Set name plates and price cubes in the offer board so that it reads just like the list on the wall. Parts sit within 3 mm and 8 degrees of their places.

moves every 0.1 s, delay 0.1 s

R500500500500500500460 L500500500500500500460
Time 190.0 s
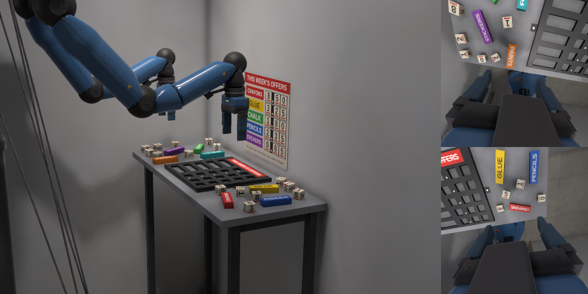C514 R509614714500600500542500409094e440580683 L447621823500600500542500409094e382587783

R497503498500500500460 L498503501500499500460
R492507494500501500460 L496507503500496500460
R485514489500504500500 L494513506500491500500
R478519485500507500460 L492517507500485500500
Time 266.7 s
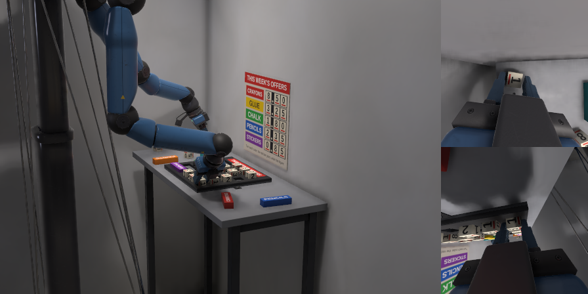C514 R481660745470570565409500458029e424595694 L487663899543590509521500402039e417577836

hold
hold
R500498500 L499498500
R500494500 L499492500
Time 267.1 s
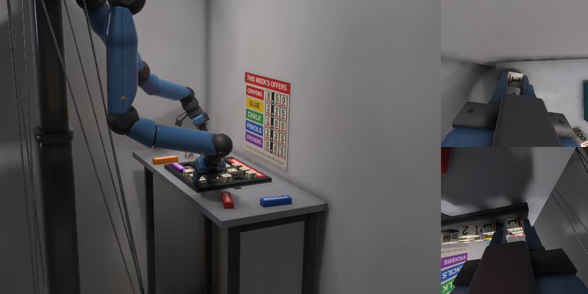C514 R481660745470570565409500458039e424595694 L487663899542590509521500402029e417577836

R499490500 L500485499
R499485500 L500477497
R501481499 L501471494500499500500
R508481494500498498500 L501471481499496501500
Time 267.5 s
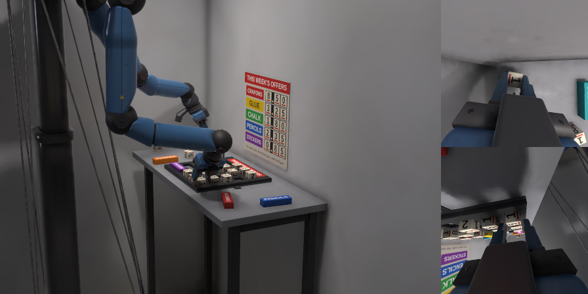C514 R481656745471571565409500459039e422595694 L487656898542590509521500402029e415580833

R516483490499496496500 L502475466498492502500
R522488487498493492500 L503481455497486504500
R525492484497489488500 L504486449495481505500
R527494482496486486500 L504490448495477505500
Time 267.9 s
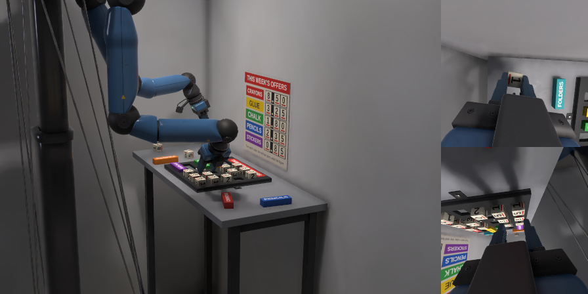C514 R487649741472574561412506453039e425595694 L488645885538592512534499406029e410587820

R528496482496485485500 L504492449496476505500
R528497483495483485500 L504495449497476504500
R527497483495482485500 L503496449497475504500
R527498483494482485500 L503497449498474504500
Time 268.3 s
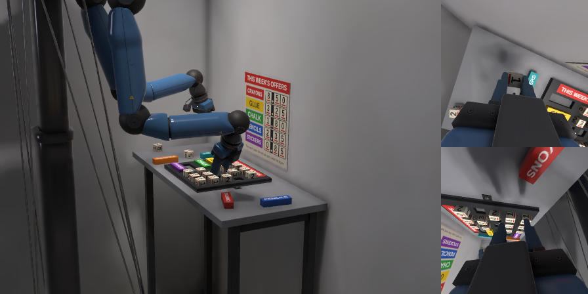C514 R499647733476583550428520433039e434595695 L489641863526595519565497424029e407591808

R527499483494482486500 L503498450499475503500
R528500483494481486500 L504499450500475503500
R527501482493480487500 L504500450501474503500
R527501483492480488500 L503501450501474502500
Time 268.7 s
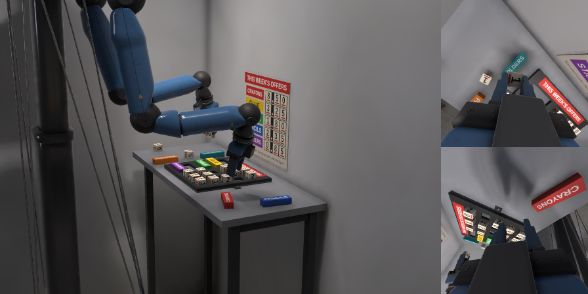C514 R511647725483591537455526414039e442594696 L490640840513596525589500454029e407592800

R528501483492480489500 L503502450502474501500
R527502483492480490500 L503503450503475501500
R527503482492480491500 L503503450504475501500
R528504482492480491500 L503505449505475500500
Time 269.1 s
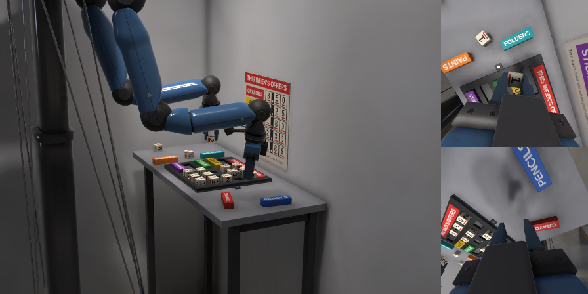C514 R523647717490597521488520403039e450593697 L491641818499595532600503491029e411591794

R528505482491480492500 L503507448506476500500
R527508483491481493500 L503509448506477500500
R525509484493484495500 L503512450505480499500
R521511486495489497500 L503518457504486499500
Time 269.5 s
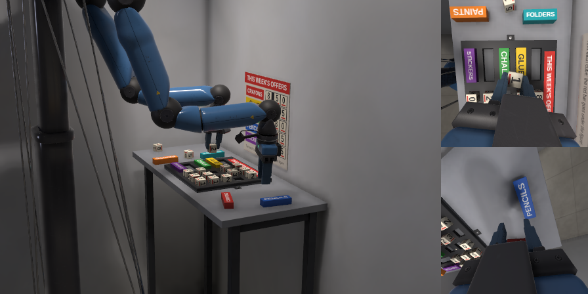C514 R535650709497600506519507402039e458590698 L492644795486591538596503528029e421587786

R517512489496492497500 L502522466502492499500
R511512493 L501522481500496499500
R505511497 L500519494
R501506500 L500511500
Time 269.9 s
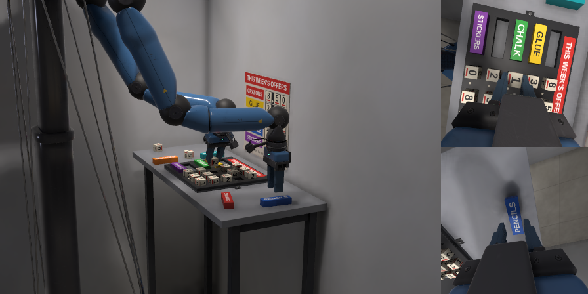C514 R543656704500600500532500405039e464588698 L492653780482590540591500542029e428582779

R500501500 L499503501
L499499500500500500500
hold
R500500500 L500500500
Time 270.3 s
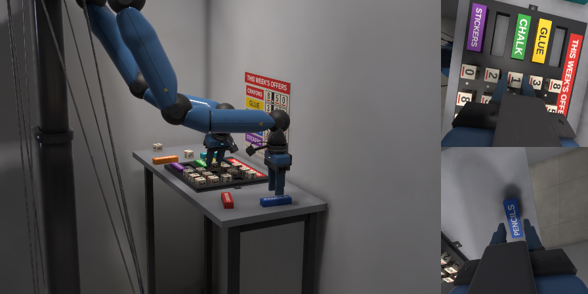C514 R543657704500600500532500405039e464588697 L492656780482590539591500542029e429582779

R500504501 L500503500
R500507501 L501506499501501501500
R500511501 L501508499
R500514500 L500508500
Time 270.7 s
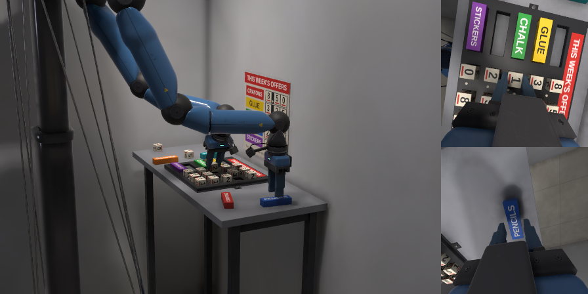C514 R543659704500600500532500405039e464588698 L492658780481590540591500542029e430581779

R500512500 L499507500
R500508500 L500505500
L500502500
hold
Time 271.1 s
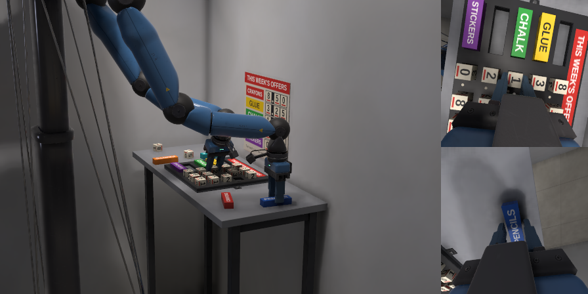C514 R544664704500600500532500405039e466587698 L492661780481590540591501541029e432580778

L500500500
R499500500
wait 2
R500500500499500500485 L500500500500500500510
hold
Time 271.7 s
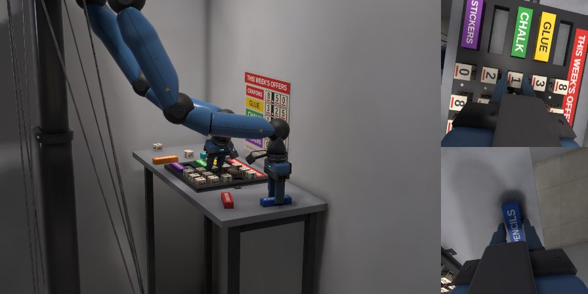C514 R543664704500600500532500405039e466587698 L493661780481590540591500541029e432580778

hold
hold
hold
hold
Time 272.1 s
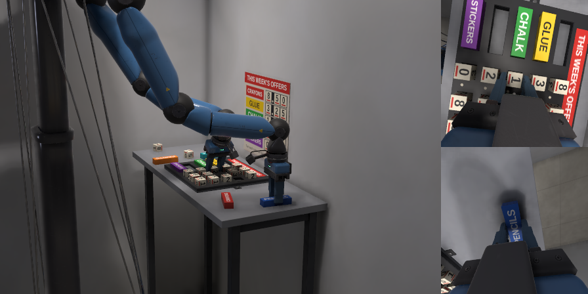C514 R543664704500600499532499405030e466587698 L493661780481590540591500541039e432580778

R500495500 L499497500
R500489500 L499493500
R498481501 L499488500
R497472502 L499483500
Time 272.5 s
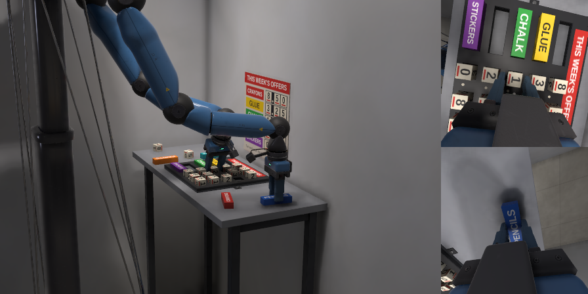C514 R544662704500600499532499405029e465588698 L493660780481590540591500541039e431581778

R491469510500502500500 L496481503
R481472523500506501500 L491481508
R473478534500511501500 L483484515498502500500
R467483541501516500500 L476488521495505500500
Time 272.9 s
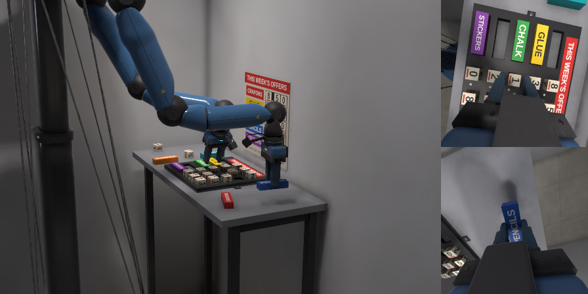C514 R539650709500600499528499404029e460590699 L491652782482590540591500541039e426584780

R464487545501520500500 L471492525494507501500
R463491545500521501500 L469494527493509501500
R463494545500522501500 L468496528493510501500
R464496544501523501500 L467496528492511501500
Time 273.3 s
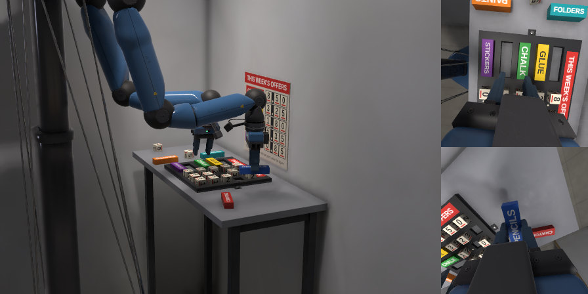C514 R525644728500600499500499400029e450592702 L480648792485593533595504531039e410591788

R464497544501524500500 L467497528492511501500
R464498545501524500500 L468497528492511500500
R464499545501523501500 L468498528492511499500
R464500545501523501500 L467498528492511499500
